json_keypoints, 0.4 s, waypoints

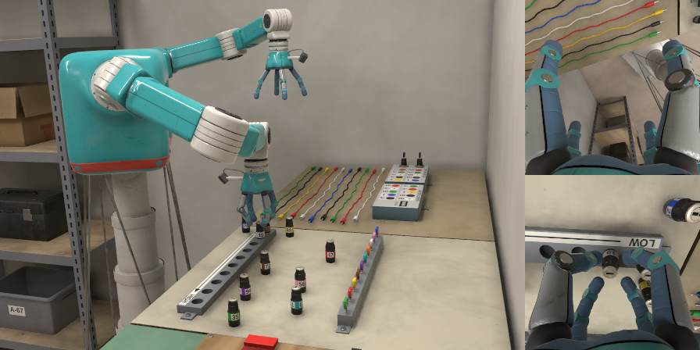R 334 -236 62, -1 -1 -100, 93 37 -1, 34, tips 0 -24 123, 24 0 123, 0 24 123, -24 0 123. L 459 108 342, 0 0 -100, 0 -100 0, 126, tips 0 73 123, 73 0 123, 0 -73 123, -73 0 123. Base. Camera 185 -1582 498, 12 97 -23, 99 -13 -5
{"right": {"points": [334.8, -235.4, 182.0, 308.6, -246.2, 62.2, 359.2, -226.2, 61.7], "thumb": [0.0, -24.0, 122.9], "index": [24.0, 0.0, 122.7], "middle": [0.0, 23.8, 122.9], "ring": [-23.9, 0.0, 122.8]}, "left": {"points": [458.9, 107.7, 461.6, 458.8, 34.7, 341.5, 458.7, 180.8, 341.6], "thumb": [0.0, 72.7, 123.1], "index": [72.8, 0.0, 123.1], "middle": [0.0, -72.8, 123.1], "ring": [-72.8, 0.0, 123.1]}, "base": [0.0, 0.0, 0.000]}

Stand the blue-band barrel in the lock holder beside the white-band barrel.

{"right": {"points": [318.3, -159.9, 204.6, 302.9, -165.5, 84.9, 330.1, -156.7, 84.4], "thumb": [0.0, -16.0, 119.6], "index": [12.9, 0.0, 118.0], "middle": [0.0, 12.7, 118.2], "ring": [-13.1, 0.0, 118.2]}, "left": {"points": [458.7, 108.3, 460.9, 458.6, 35.2, 340.9, 458.6, 181.3, 340.9]}, "base": [0.0, 0.0, -0.001]}
